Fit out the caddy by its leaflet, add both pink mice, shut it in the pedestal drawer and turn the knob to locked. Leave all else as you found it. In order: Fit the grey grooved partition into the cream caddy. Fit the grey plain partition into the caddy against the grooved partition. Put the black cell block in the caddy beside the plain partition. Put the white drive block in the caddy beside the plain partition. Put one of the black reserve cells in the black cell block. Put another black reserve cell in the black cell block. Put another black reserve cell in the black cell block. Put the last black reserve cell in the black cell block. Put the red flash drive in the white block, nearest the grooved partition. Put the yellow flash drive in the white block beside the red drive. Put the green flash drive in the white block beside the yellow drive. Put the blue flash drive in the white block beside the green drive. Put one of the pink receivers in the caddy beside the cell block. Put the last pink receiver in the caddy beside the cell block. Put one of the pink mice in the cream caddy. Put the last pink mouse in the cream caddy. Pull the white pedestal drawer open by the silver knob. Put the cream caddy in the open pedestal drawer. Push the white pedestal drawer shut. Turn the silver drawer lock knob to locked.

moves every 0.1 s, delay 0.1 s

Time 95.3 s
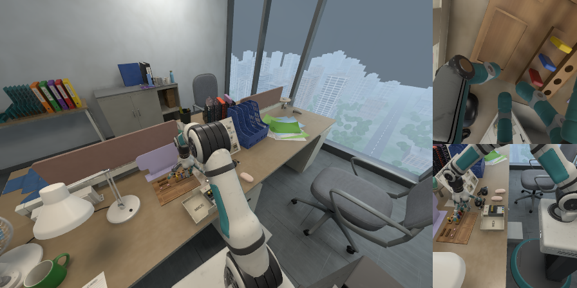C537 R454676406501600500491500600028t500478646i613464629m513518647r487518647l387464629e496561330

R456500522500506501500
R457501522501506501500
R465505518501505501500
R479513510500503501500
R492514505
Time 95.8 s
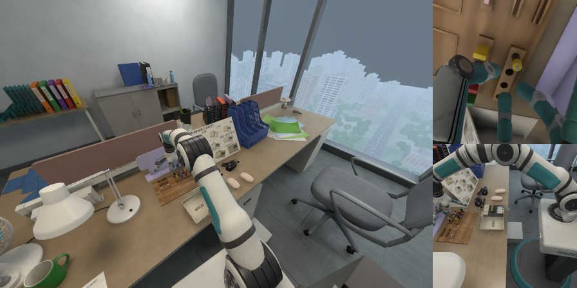C537 R430678418501600500503500600028t500478646i613464629m513518647r487518647l387464629e483582340

hold
R501500500501500501500
hold
R501499499
R501502500
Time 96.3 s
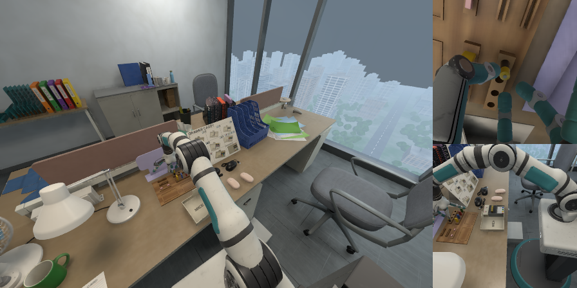C537 R428681419500600500503500600028t500478646i613464629m513518647r487518647l387464629e482583340

R501507500
R501511500
R501511499
R501508499
hold
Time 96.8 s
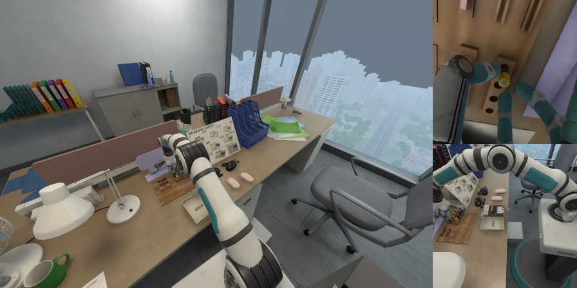C537 R428686419500600500503500600028t500478646i613464629m513518647r487518647l387464629e482585341

R501500500
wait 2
Rt500503500m498497500r502497500
Rt500505500m497496500r503496500
Rm497496500
Rt500505500m497496500r503496500
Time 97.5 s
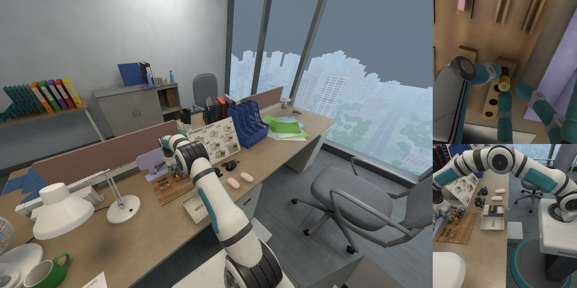C537 R428687419500600500503500600022t500481646i613464629m511515647r489516647l387464629e482585341

Rt500505500m497496500r503496500
Rm497496500r503496500
Rt500505500m497495500r503496500
Rt500499500m497495500
Rt500502498m498498498r502498498
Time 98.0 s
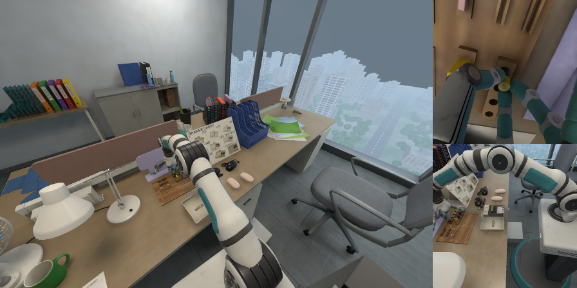C537 R428687419500600500503500600012t500486647i613464629m508511647r491512647l387464629e482585341

Rt500504497i496501504m498498497r502497497l503501502
Ri494501505l504501504
Ri494502505l506501505
Rr501498499l506502505
Rt500503499i495502503
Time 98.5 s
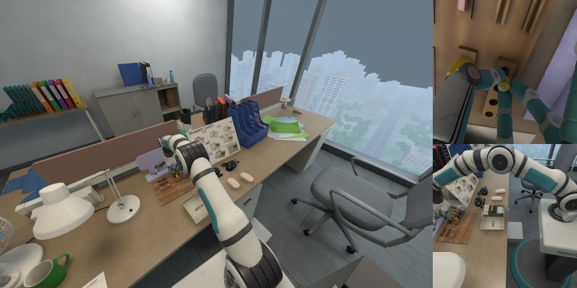C537 R428687419500600500503500600011t500486646i608465634m507510646r492511646l390464632e482585341

hold
R502493500i496501503r502497499l504501503
R502482500
R502469499
R502460499
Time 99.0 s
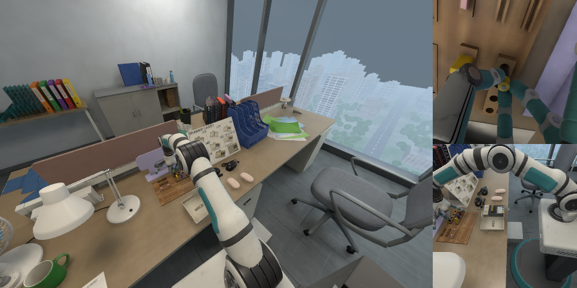C537 R428682419500600500503500600011t500486647i602467638m507510646r492511647l398467638e483582340

R510460495500499500500
R525467489500497500500
R539478484500495500500
R546489481499494500500
R548497479499493500500
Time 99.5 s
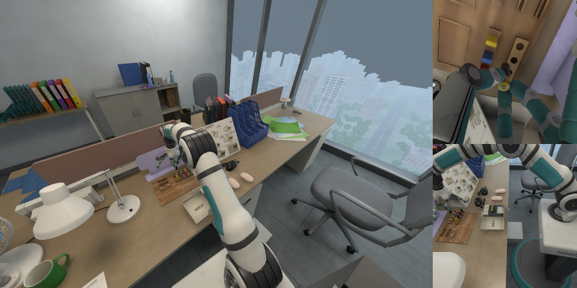C537 R438666415500600501499499600011t500486647i602467638m507510646r492511647l398467638e490568333

R549500479500493499500
R550499479500494499500
R549499478499494500500t500504498m499498499r501497498
R549499479499493500500
R549499479500493499500
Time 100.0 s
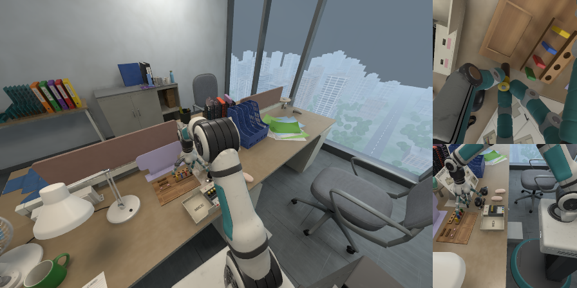C537 R464666404499600500486500599011t500486647i602467638m507510646r492511647l398467638e504553323

R549499479500493499500
R548499479500494500500
R548501479500494500500
R548504479499494499500
R539513483499495499500
